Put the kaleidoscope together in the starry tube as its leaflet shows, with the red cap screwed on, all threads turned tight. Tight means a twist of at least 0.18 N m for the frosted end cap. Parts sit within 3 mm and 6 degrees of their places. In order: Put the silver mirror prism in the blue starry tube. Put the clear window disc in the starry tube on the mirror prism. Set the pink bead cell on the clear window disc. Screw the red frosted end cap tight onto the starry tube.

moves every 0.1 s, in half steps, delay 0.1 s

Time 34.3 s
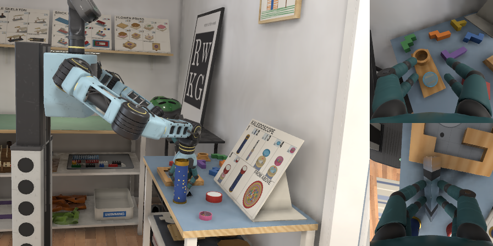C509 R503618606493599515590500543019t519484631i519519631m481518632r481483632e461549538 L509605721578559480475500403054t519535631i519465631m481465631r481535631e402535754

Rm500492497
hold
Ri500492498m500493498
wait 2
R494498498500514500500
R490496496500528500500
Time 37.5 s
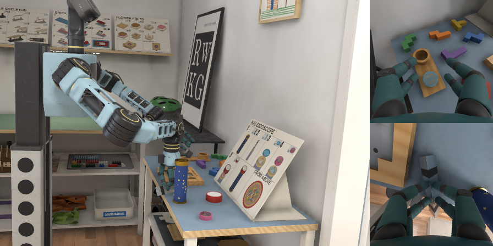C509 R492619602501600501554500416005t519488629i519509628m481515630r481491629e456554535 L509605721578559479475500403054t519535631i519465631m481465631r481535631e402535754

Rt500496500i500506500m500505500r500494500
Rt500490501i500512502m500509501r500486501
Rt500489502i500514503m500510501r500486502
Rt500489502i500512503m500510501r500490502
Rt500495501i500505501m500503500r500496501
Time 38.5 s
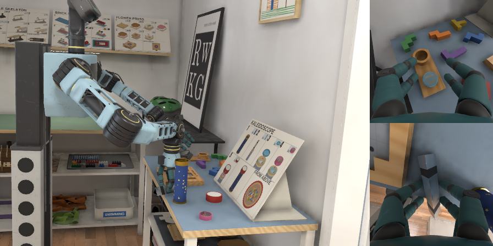C509 R492619602500600500553500415033t519476631i519524631m481524631r481476631e456554535 L509605721578559480475500403054t519535631i519465631m481465631r481535631e402535754

R498442500
R498458500
hold
hold
hold
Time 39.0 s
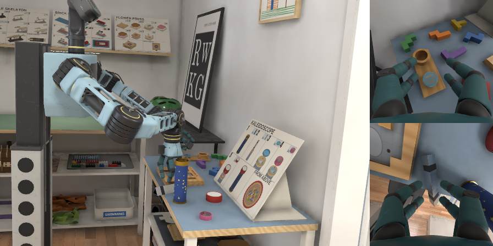C509 R492610602500600501553500415032t518476631i519524631m481524631r481476631e457551533 L509605721578559479475500403054t519535631i519465631m481465631r481535631e402535754

R498500498
hold
R498496504502500498500t500502499i500497499m500497499r500503499
R498488514506500492500t500506498i500491498m500492498r500508498
R502478528512500484500t500502500i500497500m500498500r500502500
R505472542522498478500t500504500i500494499m500495499r500506499
R509468550530498474500t500499501i500500501m500501501r500500501
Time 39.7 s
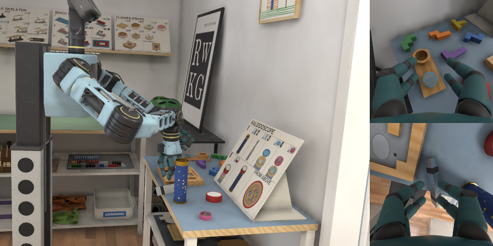C509 R492608605505600505554501416024t518479630i519519630m481520630r481480630e457551533 L509605721578559479475500403054t519535631i519465631m481465631r481535631e402535754

R509470550538496475500t500503499i500494499m500494499r500506499
R507470546540494477500t500499501i500503501m500502501r500497501
R507472540542494479500
R505472536544492479500t500498501
R502474530544492481500
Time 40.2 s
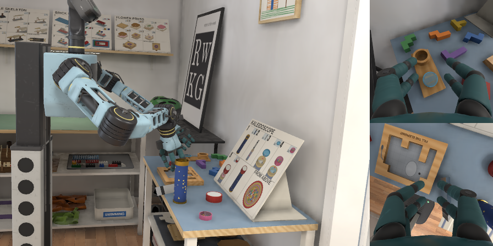C509 R494602616521593531557514419024t518479631i519519631m481520630r481480631e453552529 L509605721578559479475500403054t519535631i519465631m481465631r481535631e402535754

R498474524544490481500e463490459
R496474520544490481500
R494476516544488481500
R492476512544488481500
R488478506544488481500
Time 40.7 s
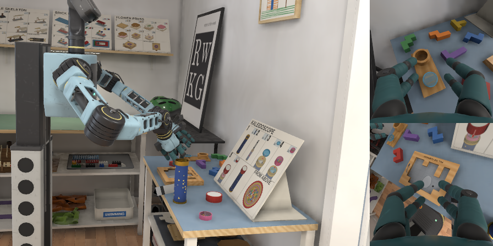C509 R494596622528575560566530431026t518479631i519521631m481521631r481479631e445550521 L509605721578559479474500403054t519535631i519465631m481465631r481535631e402535754

R484478500542490479500
R480478494540490475500
R474478488540492473500
R468480479537494469500
R464484473535496467500e478446470
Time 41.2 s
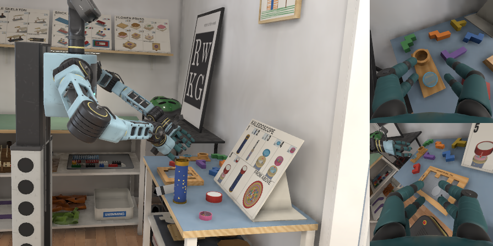C509 R491591622533549581576537447026t518479631i519521631m481521631r481479631e436547513 L509605721578559479475500403054t519535631i519465631m481465631r481535631e402535754

R461488465531500462500e484440472
R459492457527504460500
R455496451521508458500
R451500447517510458500
R449506443513514458500
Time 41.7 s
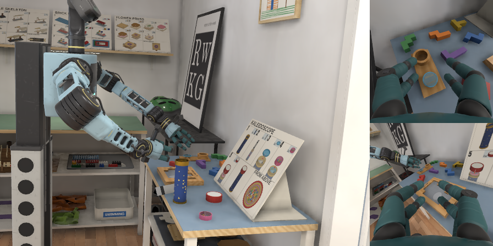C509 R483588613544521587584524451026t518479631i519521631m481521631r481479631e430537507 L509605721578559479475500403054t519535631i519465631m481465631r481535631e402535754

R449512439511518458500
R449520435507520458500
R451528431503524458500
R449544425499526462500
R449560419497530466500
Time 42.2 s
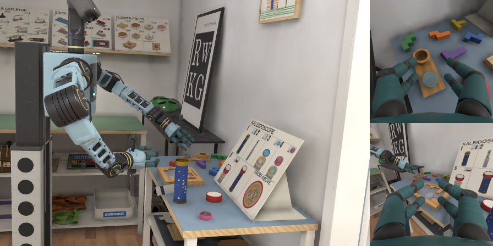C509 R474591600559500581581502441026t518479631i519521631m481521631r481479631e424536505 L509605721578559479475500403054t519535631i519465631m481465631r481535631e402535754

R457580419494532476500
R469600427494530488500
R489614446496526502500
R508620470500520516500
R522606492502514520500
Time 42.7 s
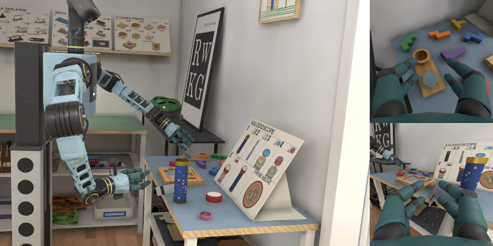C509 R468609585574495567567492426026t518479631i519521631m481521631r481479631e422545508 L509605721578559480475500403054t519535631i519465631m481465631r481535631e402535754

R528578508504508518500
R522548512504504512500
R514524508
hold
R500502500
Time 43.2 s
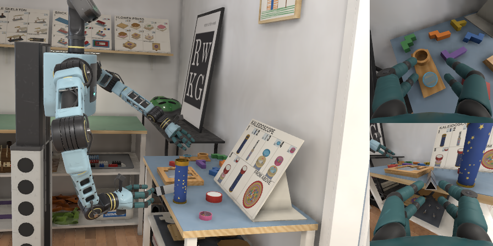C509 R473622586577500564564500423026t518479631i519521631m481521631r481479631e424556513 L509605721578559480475500403054t519535631i519465631m481465631r481535631e402535754

hold
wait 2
R510500510t500505500i500495500m500496500r500505500
R520500518e516508510
R528500526t500506500i500495500m500496500r500505500
R528500526t500501500i500499500m500498500r500501500
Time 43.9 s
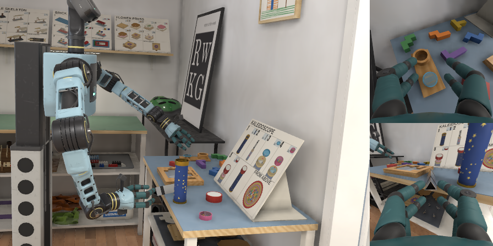C509 R474623587577500564564500423020t518482631i519518631m481519631r481482631e424557514 L509605721578559480475500403054t519535631i519465631m481465631r481535631e402535754

R526500522t500504498i500494498m500494498r500506498
R522498518t500501500i500498500m500498500r500502500
R514496512t500505499i500493498m500495499r500506498
R506492506t500508497i500488495m500490496r500511495
Rt500499501i500501501m500500501r500499501
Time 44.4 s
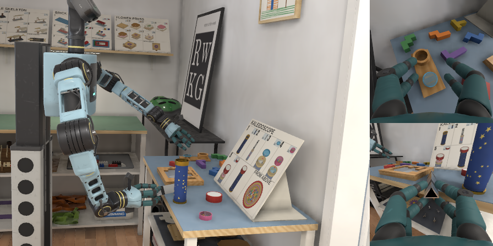C509 R479623592577500564564500423011t518486631i519513630m481514630r481487630e427558516 L509605721578559480475500403054t519535631i519465631m481465631r481535631e402535754

Rt500497501
hold
Rt500504500i500498501m500498501r500502501
Rt500504500
Rt500504500i500495500m500496500r500505500
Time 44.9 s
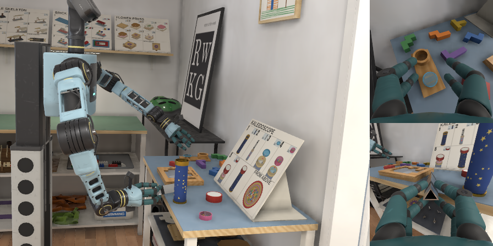C509 R480622592577500564564500423010t518487631i519513631m481513631r481487631e427558516 L509605721578559480475500403054t519535631i519465631m481465631r481535631e402535754

Rt500504500i500495500m500495500r500505500
Rt500504500i500495500r500504500
Rt500504500m500495500r500505500
Rt500502499i500496498m500497498r500503498
Rt500505497i500490495m500491495r500509495
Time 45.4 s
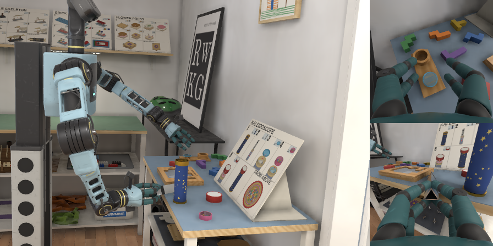C509 R480622592577500564564500423000t518493631i519507632m481507631r481493631e427558516 L509605721578559480475500403054t519535631i519465631m481465631r481535631e402535754

Rt500509495i500484491m500485492r500515492
Rt500510495i500484491m500484492r500516492
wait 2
R498486498r500515492
R498474498t500507497i500489495m500489495r500511495
R498464500
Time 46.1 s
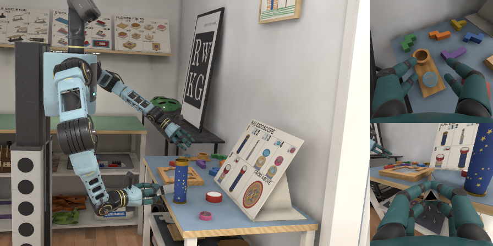C509 R480622592577501564564500423000t519494630i519505630m481506630r481495630e427558516 L509605721578559480475500403054t519535631i519465631m481465631r481535631e402535754

R498464500
R498474500
hold
hold
R500498500
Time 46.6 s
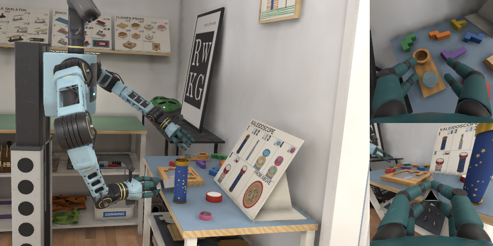C509 R480616592577501564564500423000t519494630i519505630m481506630r481495630e426554513 L509605721578559480475500403054t519535631i519465631m481465631r481535631e402535754

hold
hold
hold
R498484500
R502466504498496502500
R512450516496484506500
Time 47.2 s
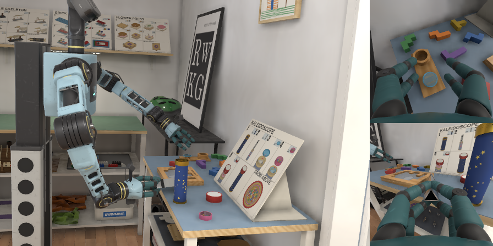C509 R480614592577501564564500423000t519494630i519505630m481506630r481495630e426553513 L509605721578559480475500403054t519535631i519465631m481465631r481535631e402535754

R522442530492472512500i500488494m500487494r500513494
R531432549492464516500t500509496i500486493m500486493r500515493
R535420565492460518500t500510495i500484491m500484491r500516491
R539410577494460518500i500483491m500483491r500517491
R537404585494460516500t500510495
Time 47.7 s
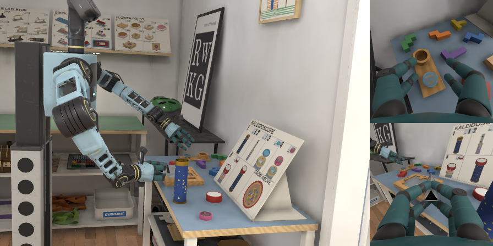C509 R485601601562511578578503438000t519495630i519504630m481506630r481495630e428543508 L509605721578559480475500403054t519535631i519465631m481465631r481535631e402535753

R535400587490466512500
R533396587486470510500
R531392584480474506500
R527388580474476502500e538504519
R521390566468482497500
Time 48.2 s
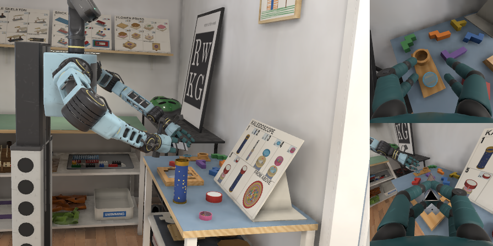C509 R492581620541524588590505457000t519495630i519504630m481506630r481495630e434538509 L509605721578559480475500403054t519535631i519465631m481465631r481535631e402535754

R515394548462486493500
R512408522456492493500
R510420504454494493500
R508434486454498495500
R506444474454498497500
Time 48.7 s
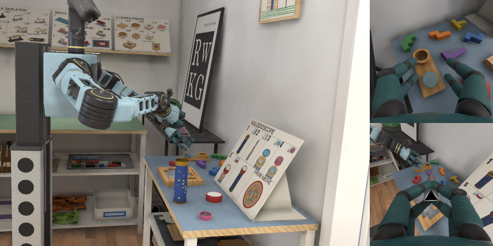C509 R495561627535548581593490465000t519495630i519504630m481506630r481495630e442538513 L509605721578559480475500403054t519535631i519465631m481465631r481535631e402535754

R505452462452500501500
R503458454452502505500
R505462444452504507500
R505466438454504509500
R505470432454506513500
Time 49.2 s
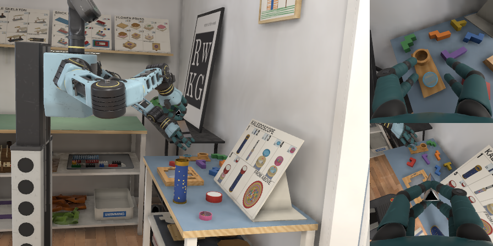C509 R497553618535572560593480470000t519495630i519504630m481506630r481495630e449531516 L509605721578559480475500403054t519535631i519465631m481465631r481535631e402535754

R505474428456508517500
R505478424458510521500
R507482420460512523500
R509484416460514525500
R511488412462514527500
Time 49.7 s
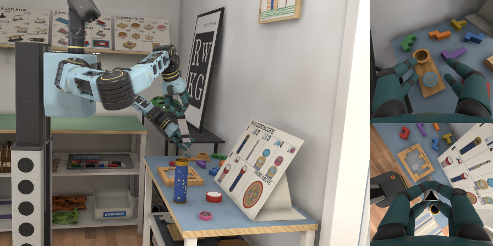C509 R498548602527591532594482470000t519495630i519504630m481506630r481495630e453525519 L509605721578559480475500403054t519535631i519465631m481465631r481535631e402535754

R511492408465516531500
R511500408467518533500
R511508412471518532500
R511520420476518530500
R507528444482514522500e504496502
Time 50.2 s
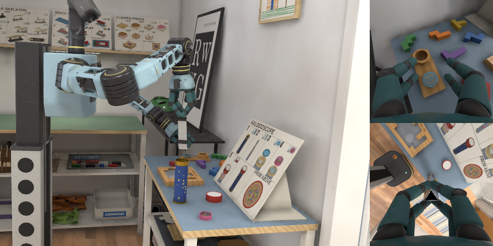C509 R501547583509599508592495462000t519495630i519504630m481506630r481495630e455521521 L509605721578559480475500403054t519535631i519465631m481465631r481535631e402535754

R504532470488510514500
R500526488
hold
hold
hold
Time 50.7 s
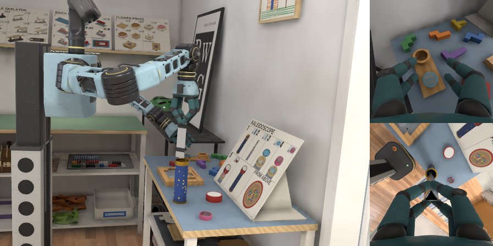C509 R502552577501600500590499457000t519495630i519504630m481506630r481495630e456521521 L509605721578559480475500403054t519535631i519465631m481465631r481535631e402535754

R498500500500502500500
hold
hold
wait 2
R502504502
R506512504
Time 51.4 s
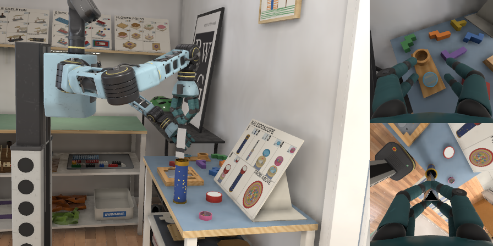C509 R502552577501600500590499456000t519495630i519504630m481506630r481495630e456521521 L509605721578559480475500403054t519535631i519465631m481465631r481535631e402535754

R506518506
R504522504
R500520502
R498520500
hold
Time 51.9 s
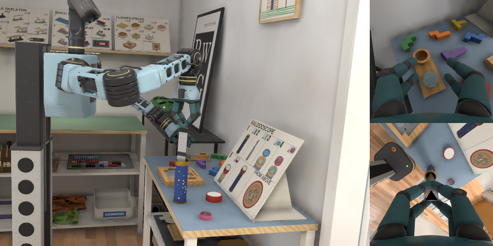C509 R503556578501600500590499457000t519495630i519504630m481506630r481495630e456523521 L509605721578559480475500403054t519535631i519465631m481465631r481535631e402535754

Ri501484491
Ri501484491
R498500498i501484491
Ri501484491
Ri501484491
R498508500i501484491
R496526500i501484491
R496550498i501484491
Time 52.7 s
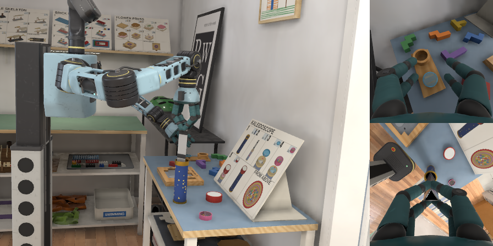C509 R503558578501600500590499457000t519495630i519504630m481506630r481495630e456523521 L509605721578559480475500403054t519535631i519465631m481465631r481535631e402535754

R494574496i501484491
R494590494i502484491
R494596496i502484491
R494590496i502484491
R494574496i502484491
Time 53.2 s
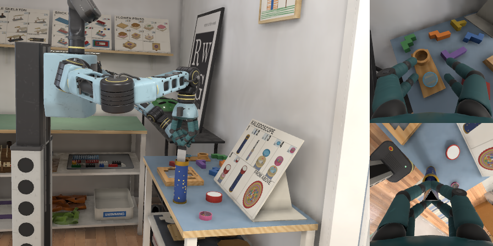C509 R503573578501600500590500456000t519495630i519504630m481506630r481495630e454528520 L509605721578559480475500403054t519535631i519465631m481465631r481535631e402535754

R496552496i502484491
Ri502484491
Ri502484491
Ri502484491
Ri502484491
